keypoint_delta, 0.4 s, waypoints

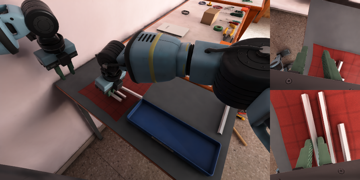R -108 416 338, -21 97 15, 62 1 79, 13. L -266 334 362, -11 99 8, 62 1 79, 31. Base. Head 8 50. Camera 443, 0 77 64, 100 0 0

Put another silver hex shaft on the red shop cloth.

R502511502503499504496499495 L500500500 B500500500
